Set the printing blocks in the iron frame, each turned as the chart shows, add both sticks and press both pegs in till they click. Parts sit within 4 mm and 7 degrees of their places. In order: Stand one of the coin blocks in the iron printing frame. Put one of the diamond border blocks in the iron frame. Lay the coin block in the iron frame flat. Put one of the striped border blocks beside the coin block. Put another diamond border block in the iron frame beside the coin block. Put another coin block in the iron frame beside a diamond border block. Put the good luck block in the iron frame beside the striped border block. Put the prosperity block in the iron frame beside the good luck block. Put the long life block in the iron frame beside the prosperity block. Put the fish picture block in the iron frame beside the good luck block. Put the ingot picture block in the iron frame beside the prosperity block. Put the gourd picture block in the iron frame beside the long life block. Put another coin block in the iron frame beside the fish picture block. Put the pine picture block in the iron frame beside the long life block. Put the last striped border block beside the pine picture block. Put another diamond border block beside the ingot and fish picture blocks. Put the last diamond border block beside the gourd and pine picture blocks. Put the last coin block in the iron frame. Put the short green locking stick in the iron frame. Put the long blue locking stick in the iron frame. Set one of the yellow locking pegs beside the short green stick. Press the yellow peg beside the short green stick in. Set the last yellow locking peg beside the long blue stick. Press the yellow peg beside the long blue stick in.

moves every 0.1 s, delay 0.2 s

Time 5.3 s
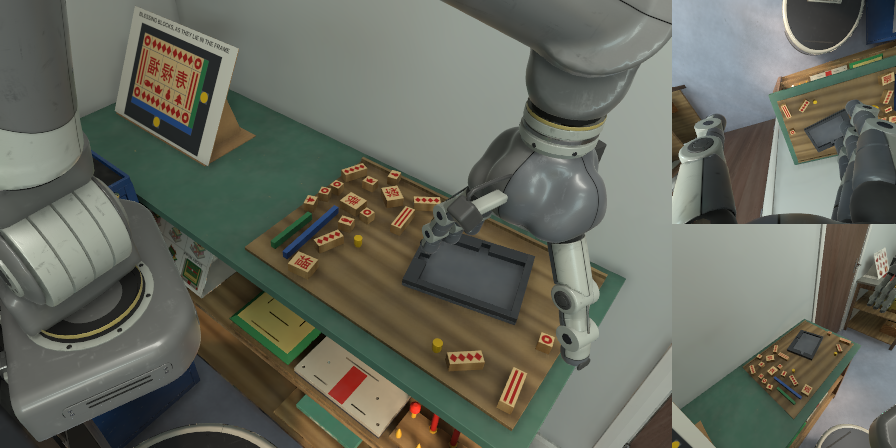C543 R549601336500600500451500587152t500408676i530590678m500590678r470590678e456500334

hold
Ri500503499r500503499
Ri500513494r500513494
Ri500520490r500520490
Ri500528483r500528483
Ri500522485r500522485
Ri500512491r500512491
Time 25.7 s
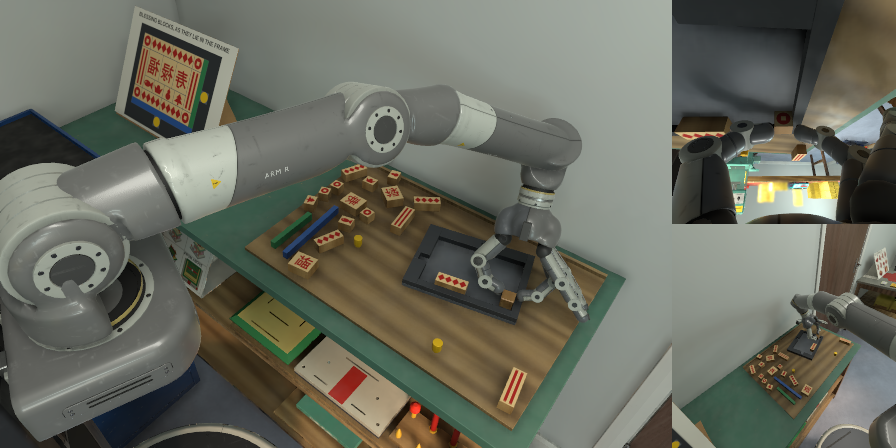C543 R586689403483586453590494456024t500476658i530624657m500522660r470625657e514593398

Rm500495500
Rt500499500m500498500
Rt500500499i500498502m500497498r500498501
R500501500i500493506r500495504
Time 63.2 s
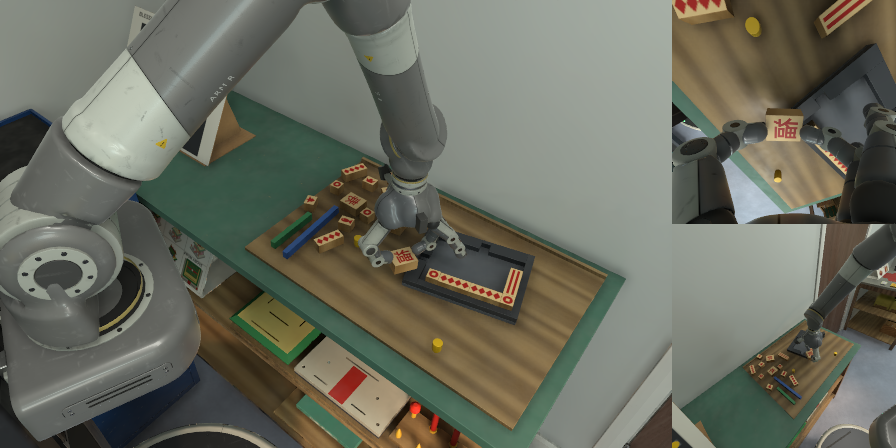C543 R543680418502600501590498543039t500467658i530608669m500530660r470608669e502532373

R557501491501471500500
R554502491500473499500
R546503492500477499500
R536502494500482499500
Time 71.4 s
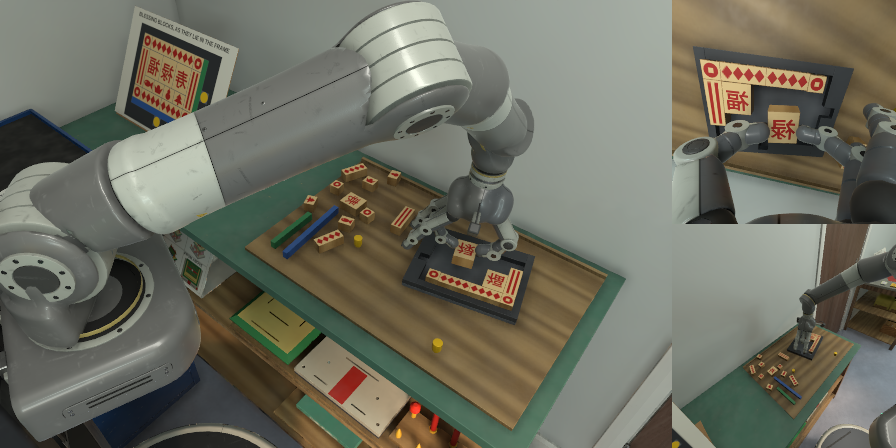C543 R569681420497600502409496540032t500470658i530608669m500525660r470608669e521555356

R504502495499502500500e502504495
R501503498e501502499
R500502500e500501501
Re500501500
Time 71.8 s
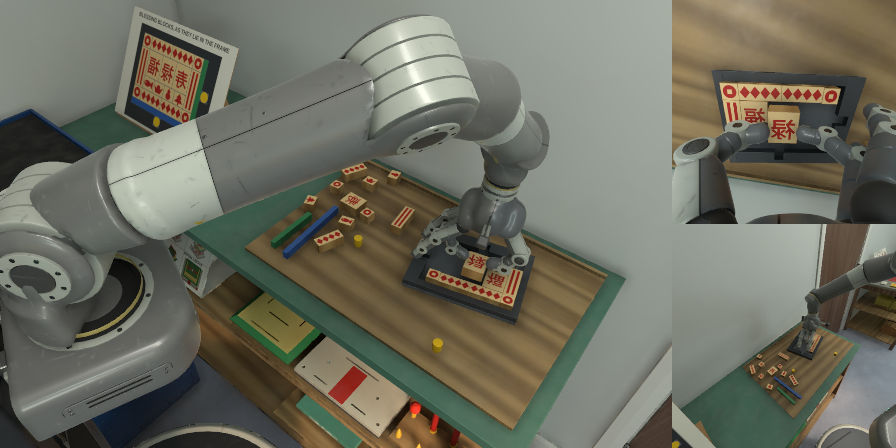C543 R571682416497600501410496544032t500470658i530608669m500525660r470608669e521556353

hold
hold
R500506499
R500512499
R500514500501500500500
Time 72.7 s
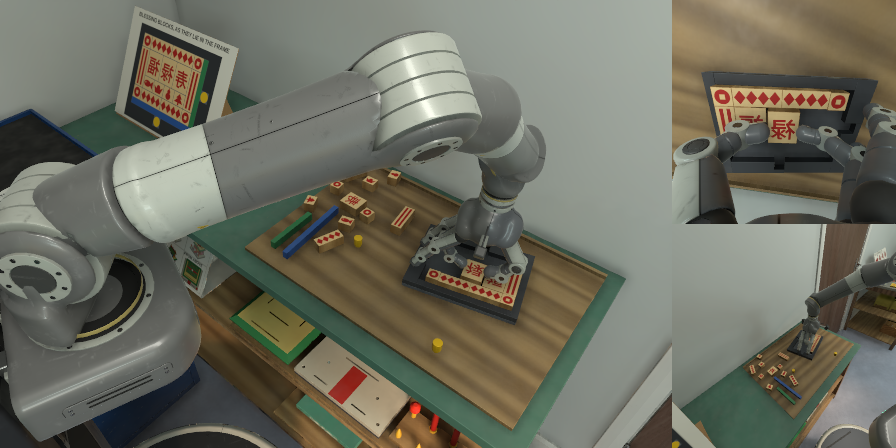C543 R571688416497600502410496544032t500470658i530608669m500525660r470608669e523560354

R500499499t500499500m500501500
Rt500497500m500502500
Rm500503500
Rt500498500i500507495m500503500r500507495
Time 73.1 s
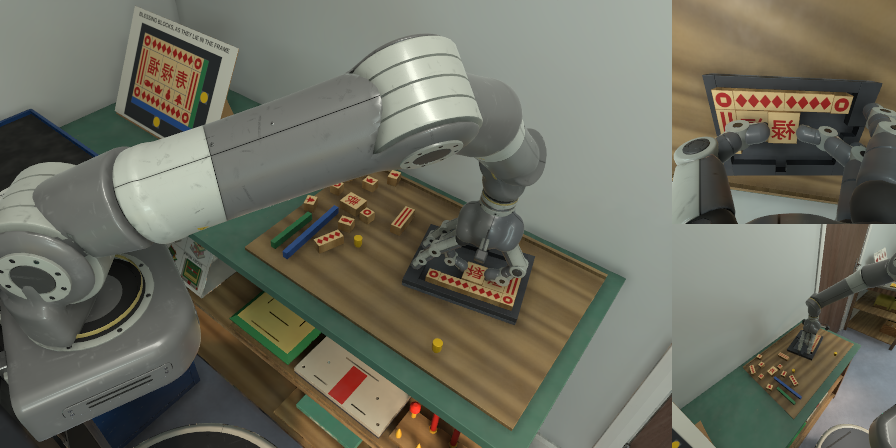C543 R572688415497600502410496544032t500470658i530608669m500526660r470608669e523560353

Ri500510493r500511493
R500499500i500510493r500513491
R500494500i500507495m500501500r500509493
R499489501500499500500t500499500i500506496m500502500r500506495
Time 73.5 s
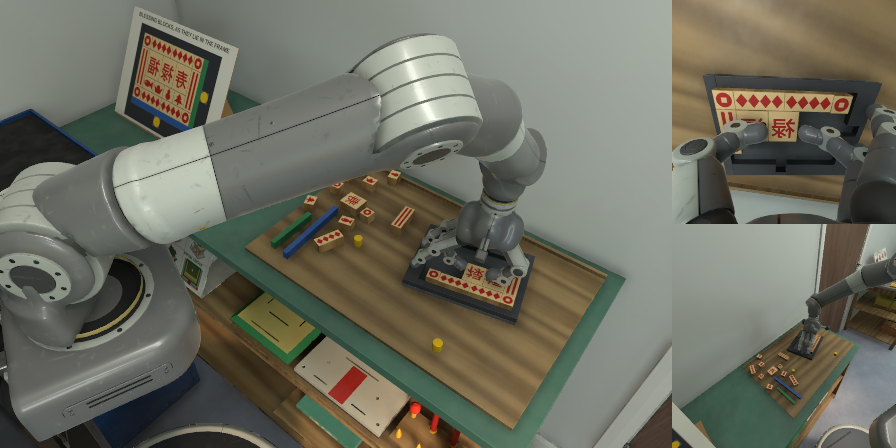C543 R572688415497600502410496544037t500468658i530615664m500529660r470616664e523560353

R494490506500496500500i500505496
R486494514500492500500i500505497
R474495527499485500500
R464494537499479500500
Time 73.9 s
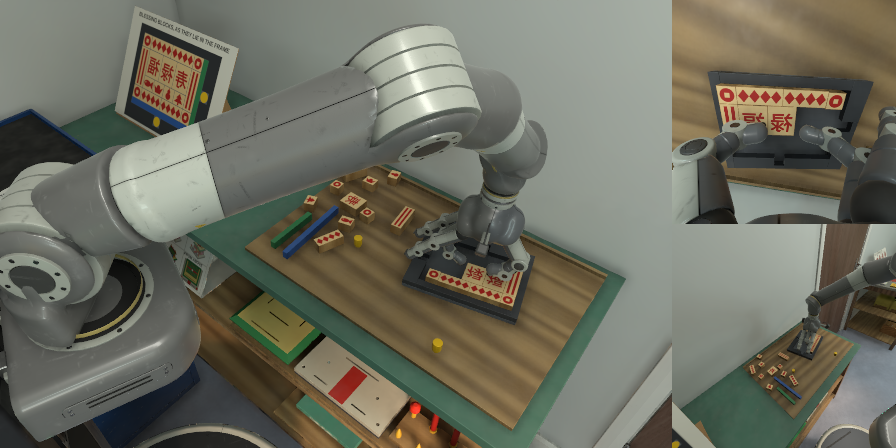C543 R570684417497600502408496540040t500467658i530622659m500530660r470624657e522557354

R458494542500476500500
R458495543500475500500
R458497543500475500500
R457499544500475500500
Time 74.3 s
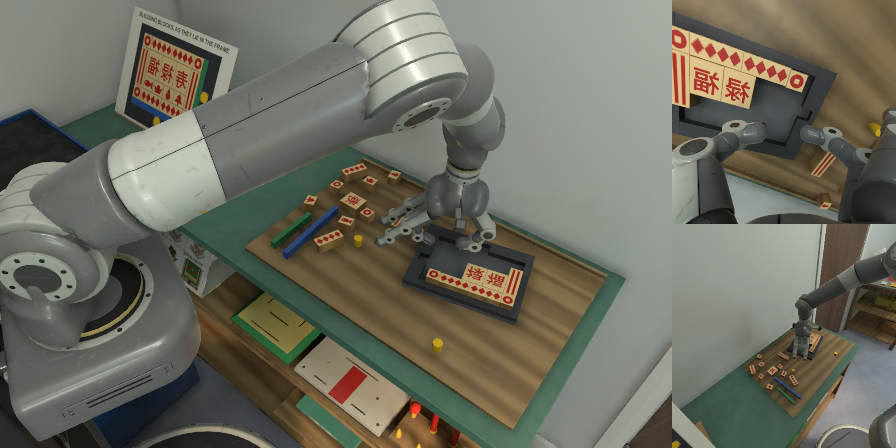C543 R554682433497600500400497508040t500467658i530624657m500531660r470624657e519553365

R457501544500475500500e494505528
R458503543500476501500
R459505541500476501500
R461505539500477500500
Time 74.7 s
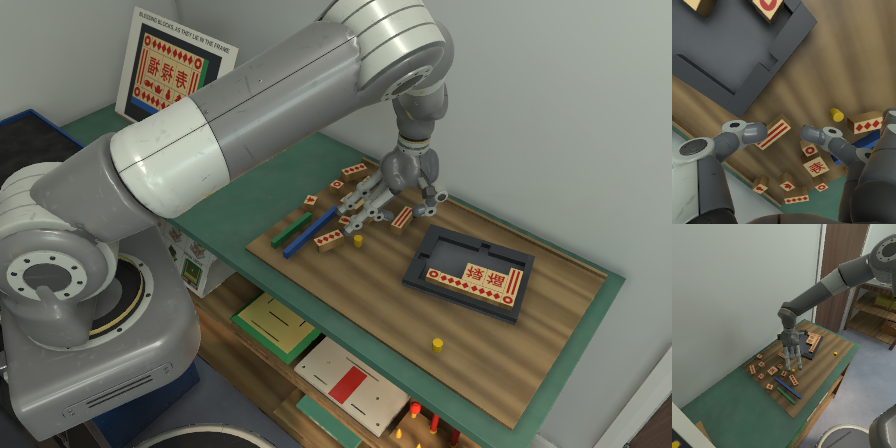C543 R534682453497600499405497470040t500467658i530624657m500531660r470624657e515555378

R467505534501481500500
R474505526501485500500
R483504517500490500500
R490503510500494500500
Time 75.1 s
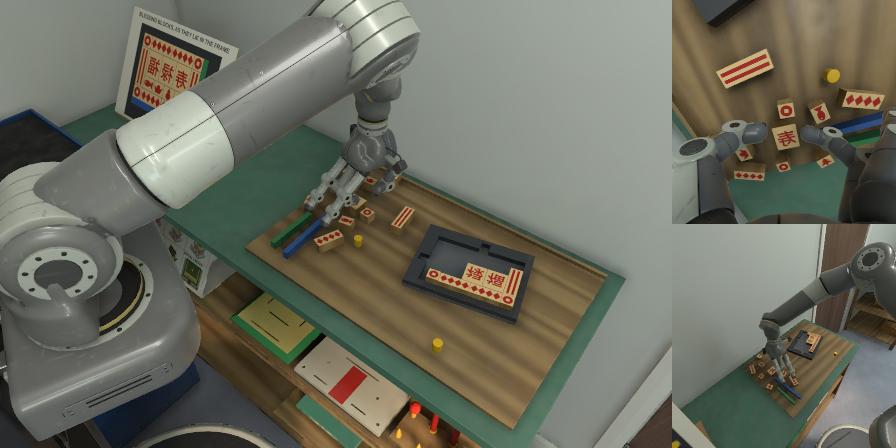C543 R518684469497600498420496441040t500467658i530624657m500531660r470624657e511559390

R495503504
R499503501
hold
hold
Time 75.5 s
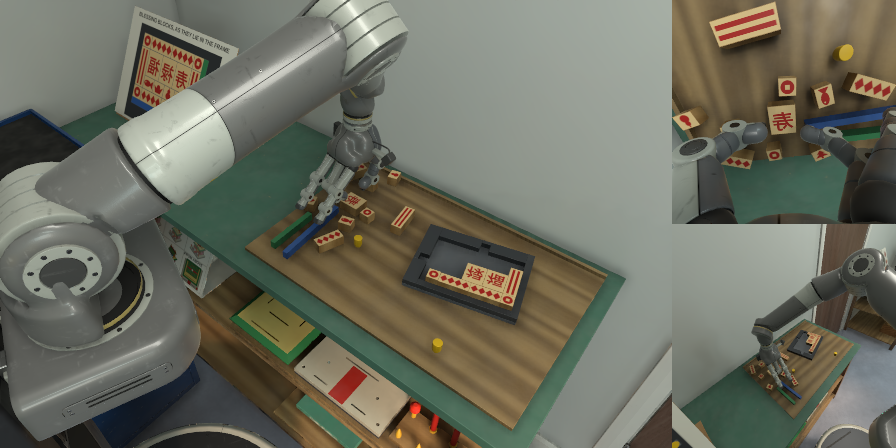C543 R514686473497600497425496434040t500467658i530624657m500531660r470624657e510560393

hold
R500506500
R500513500
R500513500
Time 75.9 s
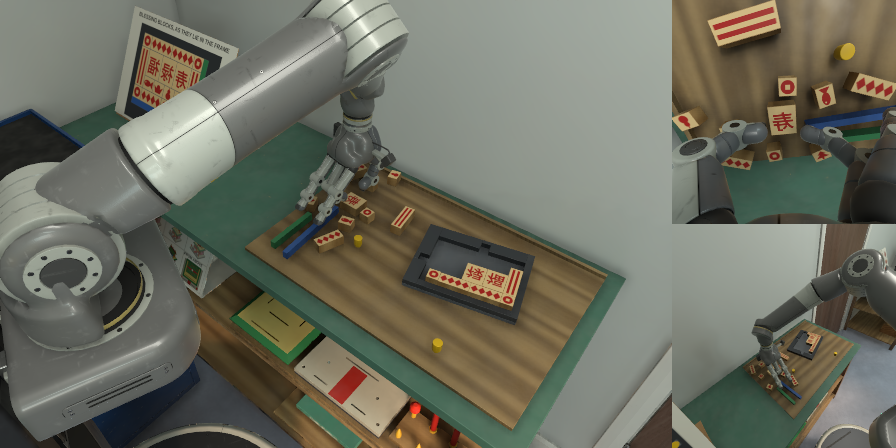C543 R514686473497600498425496434040t500467658i530624657m500531660r470624657e510561394

R501509500t500505500m500496500e503508499
R501505499t500506500m500495500
Rm500495500
R499500500t500501500m500495500
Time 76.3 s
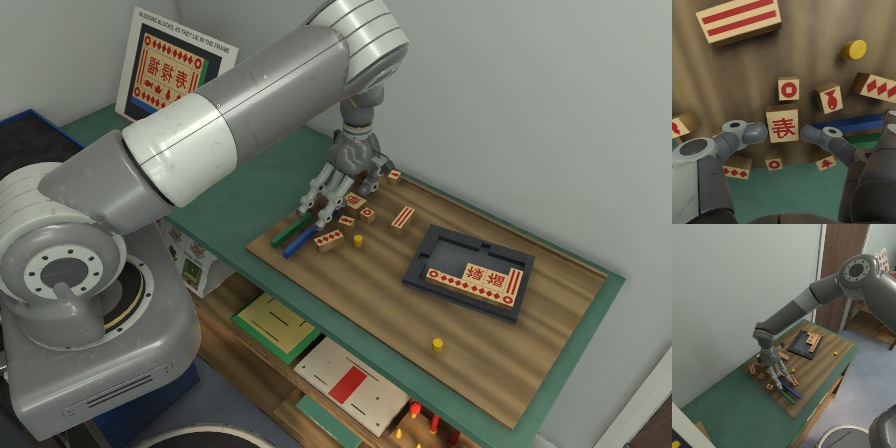C543 R514691473497600498425496434037t500469658i530624657m500529660r470624657e511565394

Rt500500499i500499501m500497498r500499501
R500501500i500494505m500496498r500495504
Rt500502499i500493506r500493506
Ri500492506r500493506
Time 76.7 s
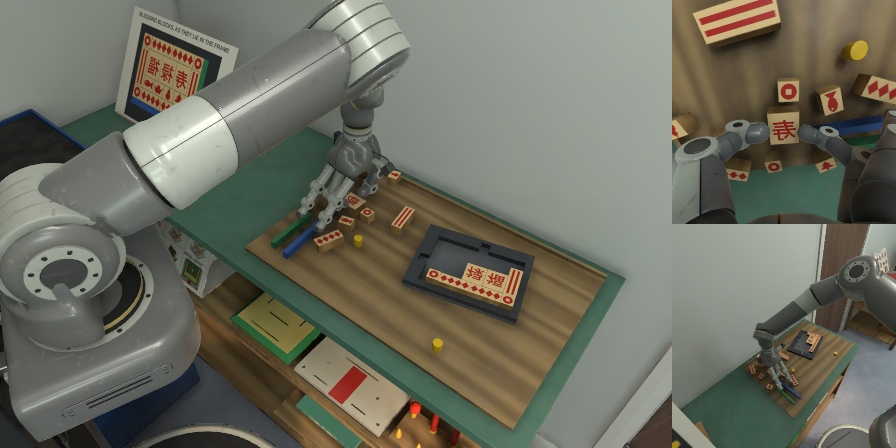C543 R514691472497600498425496434033t500470658i530624658m500527660r470624658e511565394

Ri500492506r500492506
R500498500i500492506r500495504
R500494500
R500487500t500502499i500495503r500497502
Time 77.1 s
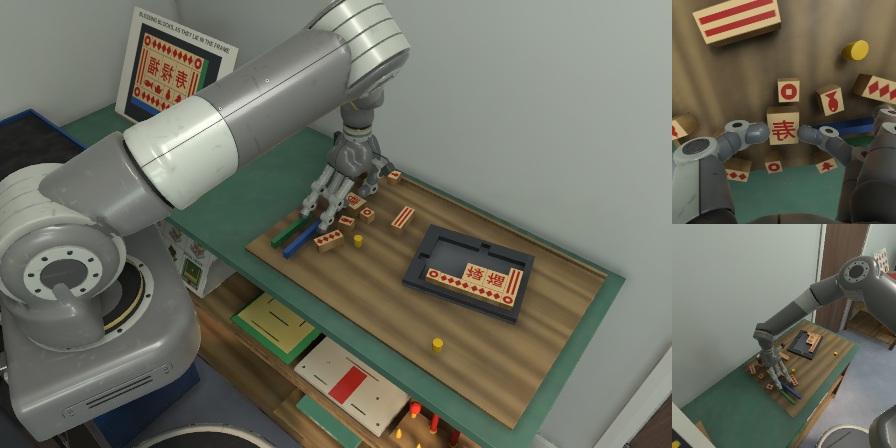C543 R514691473497600498425496434033t500470658i530614665m500526660r470615665e511564394

R500481500r500498501
R503480496500503500500m500497500
R510482489500507500500r500498501
R520487477500514500500t500502499r500497502
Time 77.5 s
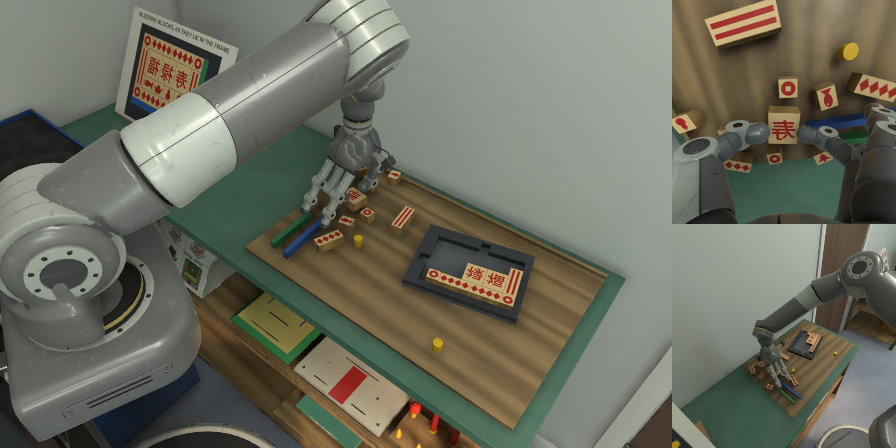C543 R515685473497600498424497435032t500471658i530608669m500526660r470612667e510559392

R532492465500522500500
R539496457500527501500
R542498454500529501500e512493463
R543499452500530500500e511495464
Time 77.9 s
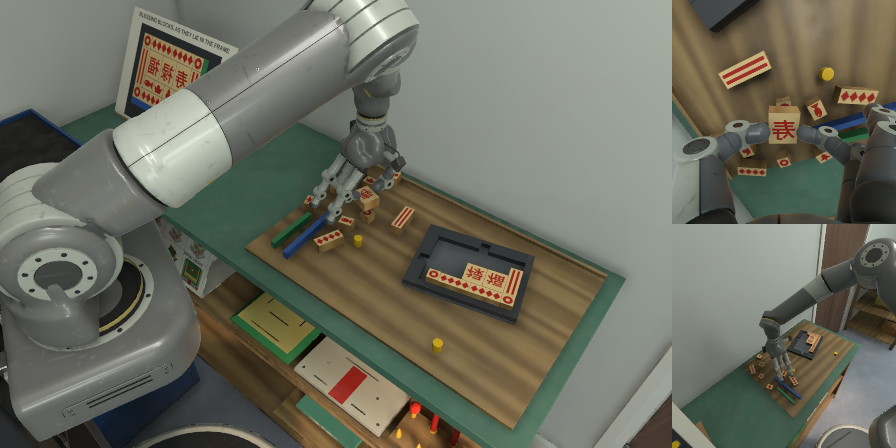C543 R526680461497600499410497457032t500471657i530608669m500526660r470609669e513553380

R543500453500530500500
R542501454499529500500
R540502456499528500500
R536502460500525500500
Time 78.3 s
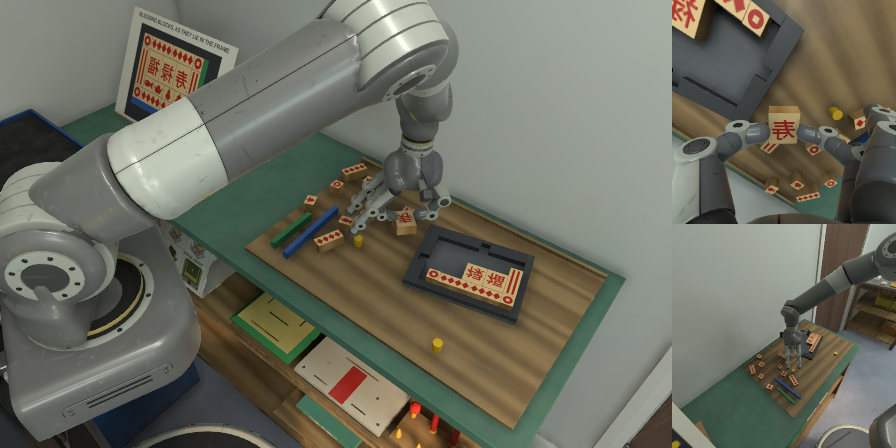C543 R545680440496600501400496503032t500471657i530608669m500526660r470609669e517551365

R530502466500520500500
R522502476500515500500
R514502486500510499500
R507502492499505499500
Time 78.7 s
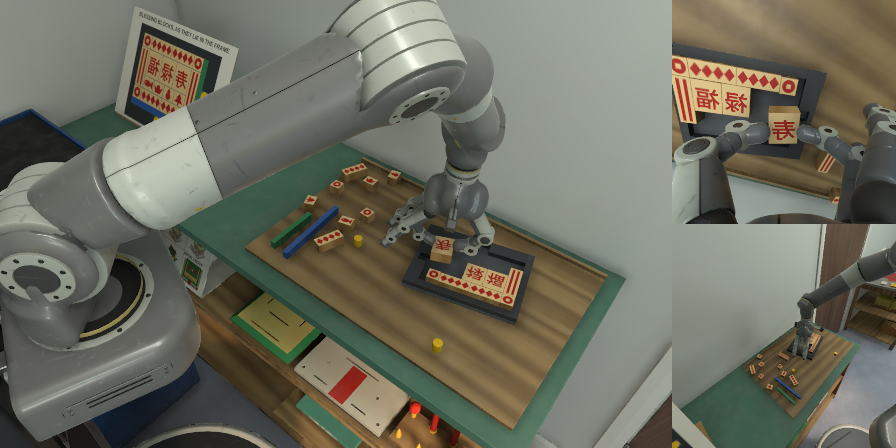C543 R560681424496600502407496537032t500471657i530608669m500526660r470609669e519552357

R502502496
R500502500500500500500
hold
hold
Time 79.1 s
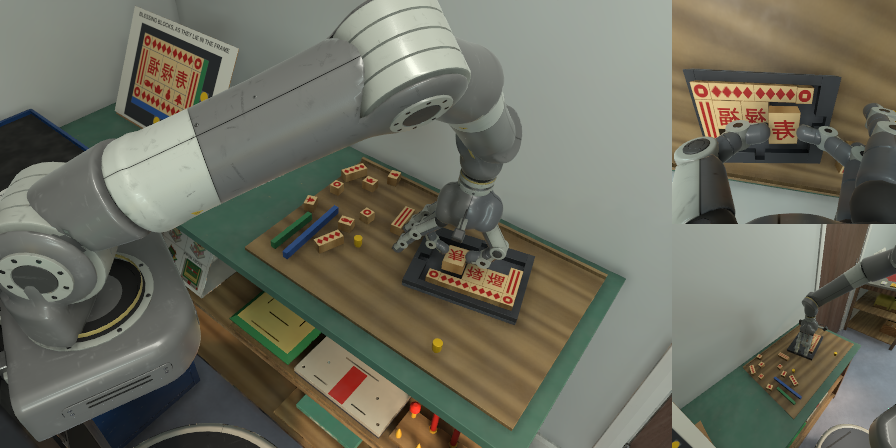C543 R563682421497600501410497544032t500471657i530608669m500526660r470609669e519552356

hold
R500506499
R500513499e505510498
R500514499
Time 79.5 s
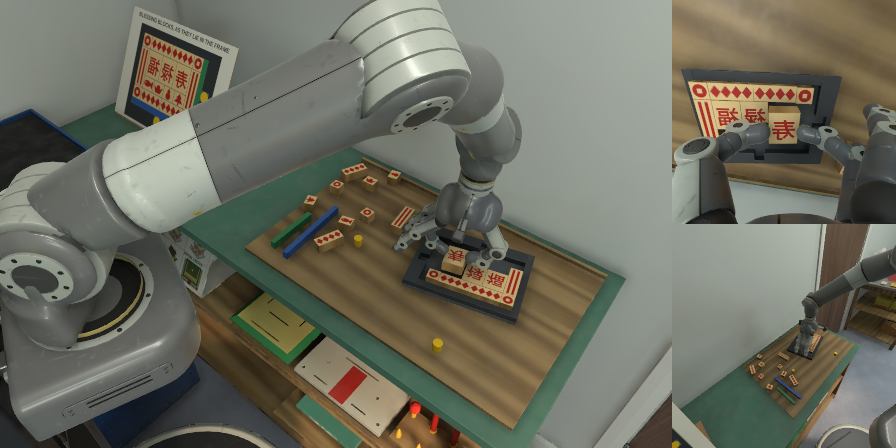C543 R563683421497600502410497544032t500471657i530608669m500526660r470609669e520553356

R501511499
R500506498
R501502497t500502500r500499500
Rt500501500m500499500r500499500
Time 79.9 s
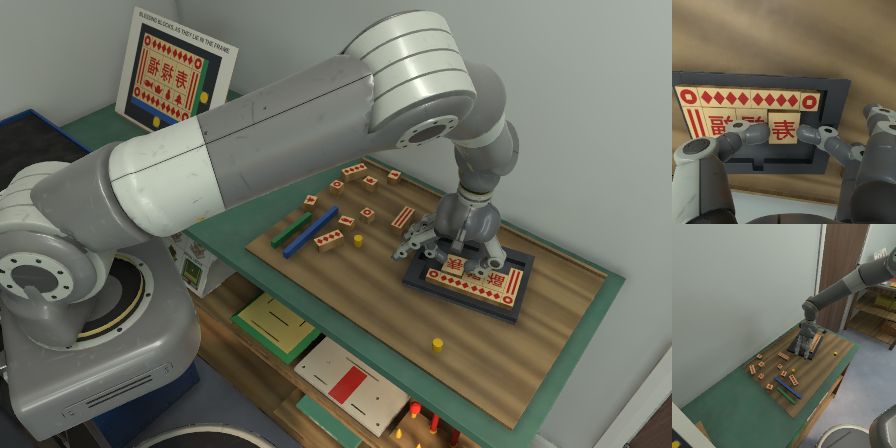C543 R563688420497600501410497544032t500471657i530608669m500526660r470609669e521556356

R500499499t500499500m500501500r500501500
Rt500497500m500502500r500501500
Rt500496500m500503500
Rt500498500i500507495m500503500r500506495
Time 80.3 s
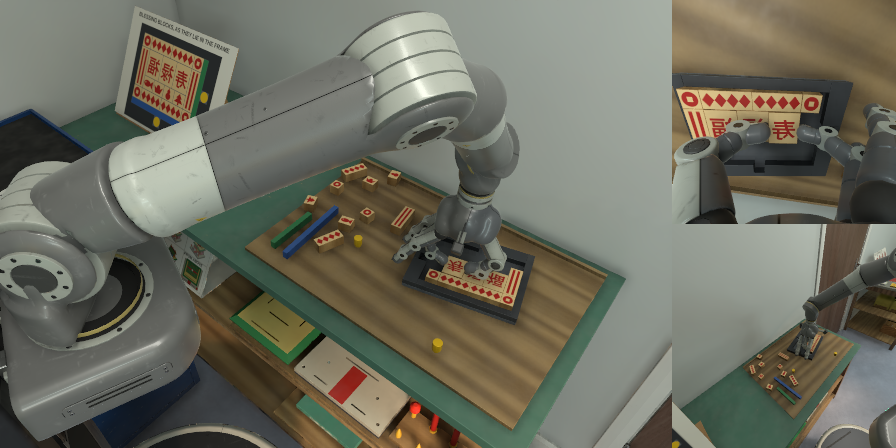C543 R563688419497600501410497544033t500470658i530608669m500527661r470610669e521556356

Ri500511492r500511492
R500499500i500513491r500513490
R500494500i500510493r500509493
R499489501t500505500i500507495m500495499r500506495
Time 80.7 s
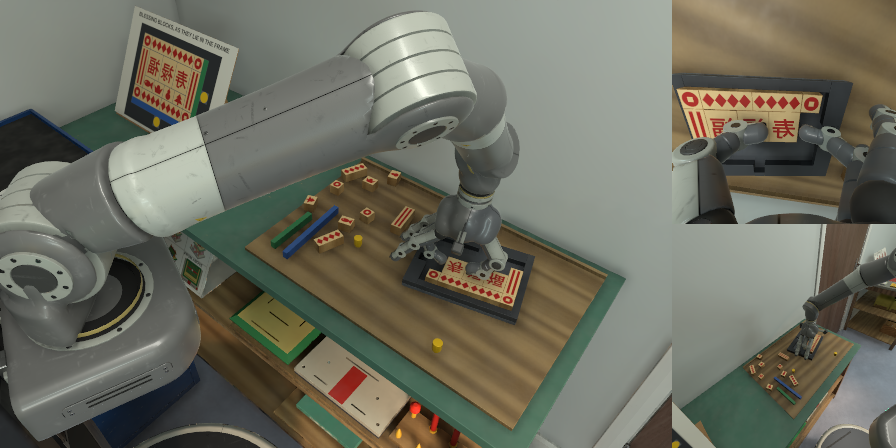C543 R563688419497600501410497544038t500468658i530618662m500529661r470619662e521556356

R493490505t500503500i500501499m500496499r500502498
R484494511t500503500i500501499r500502498
R472494520t500501500m500498499r500500499
R460493528i500499500m500497499r500495504
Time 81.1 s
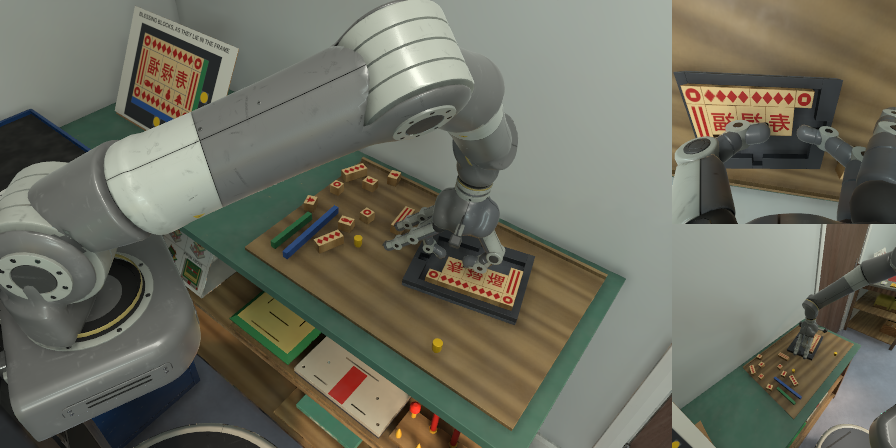C543 R560684422497600502410497544031t500471658i530621660m500526660r470623658e520552356

R454494532500500501500t500499500i500503497m500499500r500501499
R453496533t500501499i500501499m500497499r500498502
R453499533t500502500i500506495m500501501r500503497
R453501533i500504496m500498500r500501500e491497524
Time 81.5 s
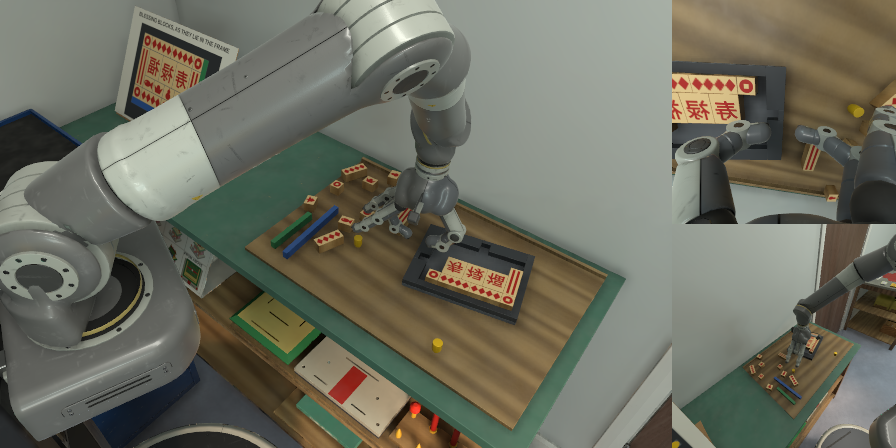C543 R540681435497600502410496544029t500471658i530619662m500524659r470622659e515546366

R454503533501499501500i500505496m500501501r500503498
R457505531i500504496
R463506526
R471506521
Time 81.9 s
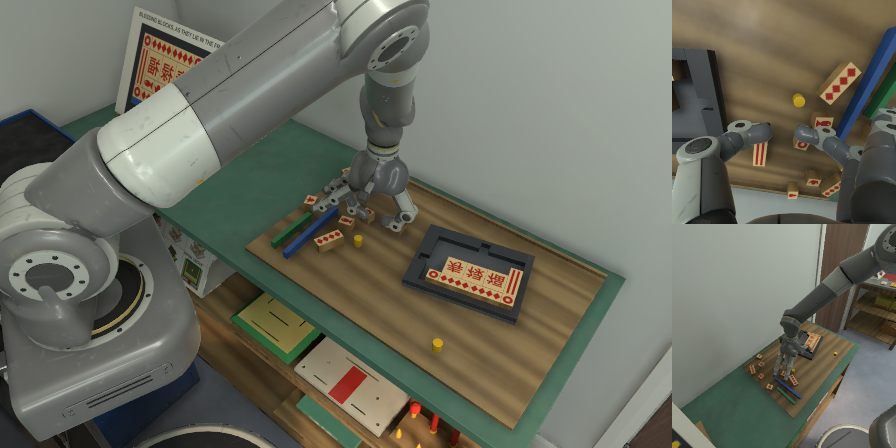C543 R520683449496600502410496544027t500473658i530621660m500524660r470625657e510546377

R481504513
R489503507
R495503503
R499504501
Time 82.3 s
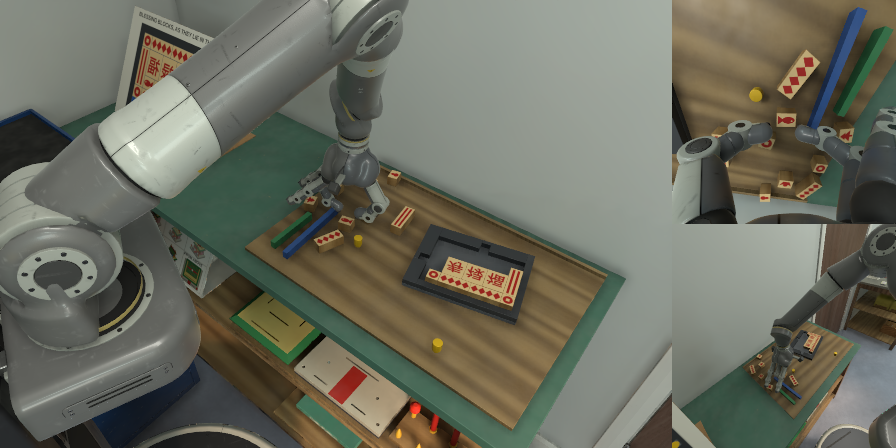C543 R510685456496600502410495544027t500473658i530622660m500524660r470625657e508546384

hold
hold
hold
hold
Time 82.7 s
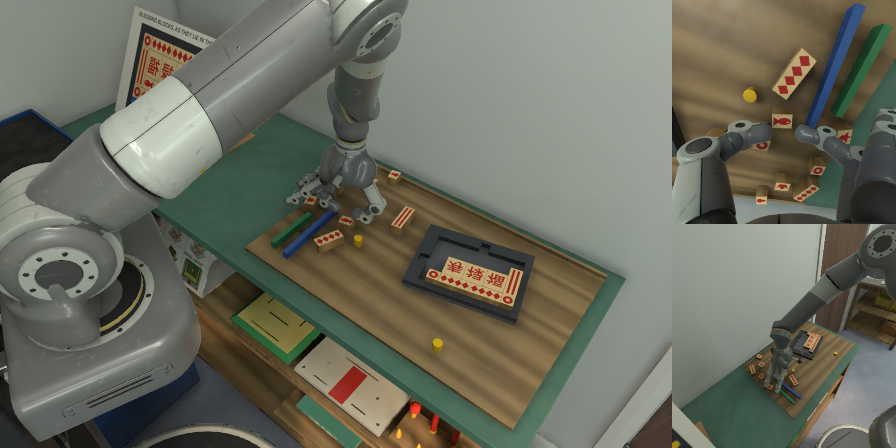C543 R510686456496600502410495543027t500473658i530622660m500524660r470624657e508547385

R500506500
R500512500
R501513500
R500509500t500504500i500503497m500496500
R499505500t500505500m500495500
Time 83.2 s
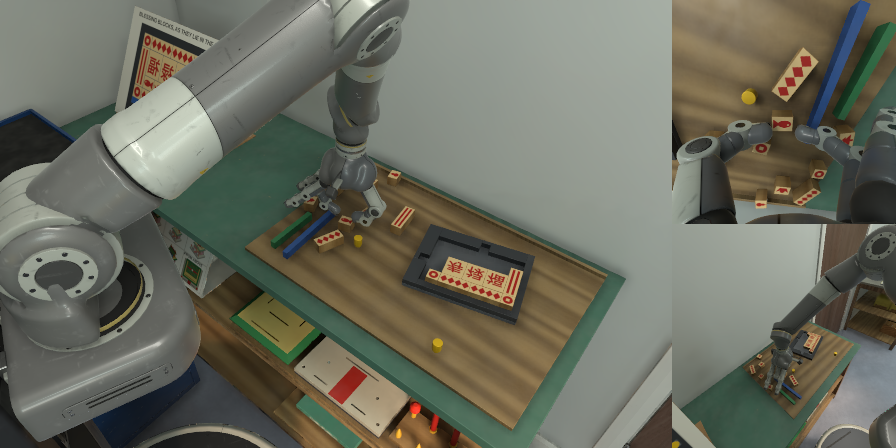C543 R510689456496600502410495543027t500473658i530622660m500524660r470624657e509550386

Rm500495500
Rt500499500m500499500
R500501500t500501499i500502498m500497498r500498501
Ri500499501r500495504
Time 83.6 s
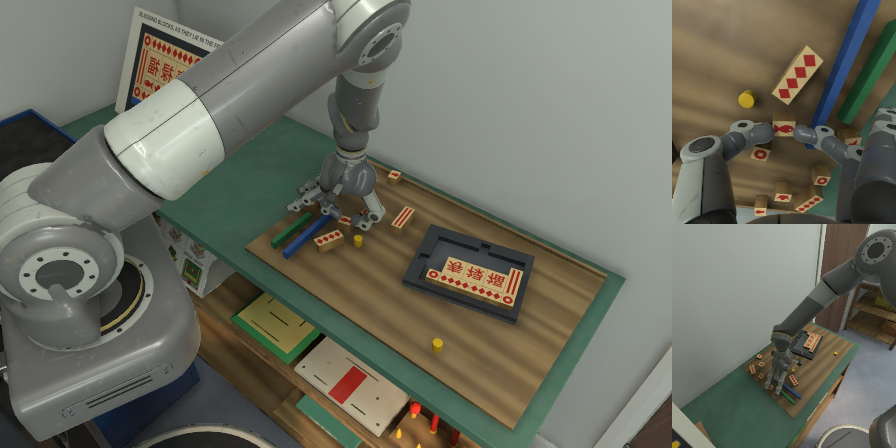C543 R510691456496600502410495543022t500476658i530621660m500521660r470624657e509551386

Rt500502499i500497502m500496499r500494505
R500500500i500497502m500496499r500497502
R500496500i500497502r500499501
R500491499i500494504
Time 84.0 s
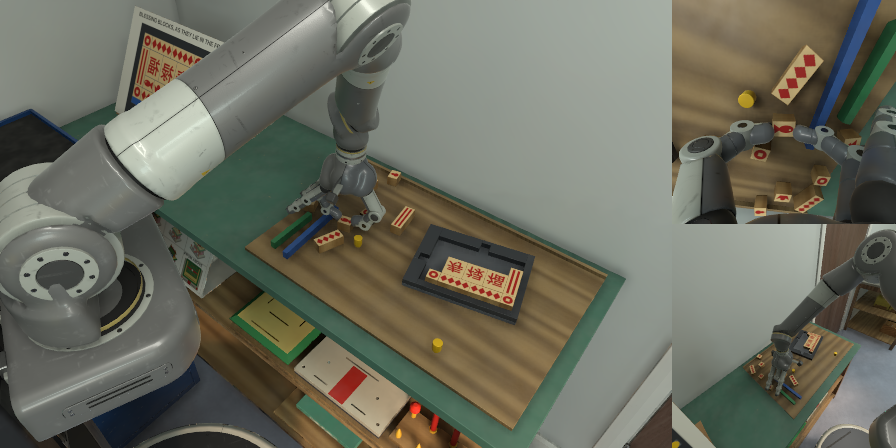C543 R510691456496600503410495543022t500476658i530617663m500521660r470616665e509551386

R500485499i500493505
R501480500
R505481498499505500500i500495503
R510485494499512500500
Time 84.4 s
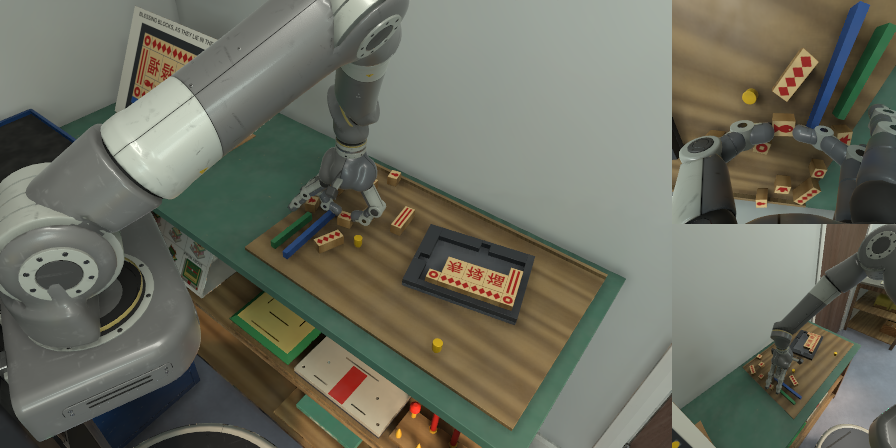C543 R510685456496600503410495543022t500476658i530611668m500521660r470615665e508546384

R519491491500522500500
R526496487500531500500
R530498485500535500500e503497489
R531498485500536500500
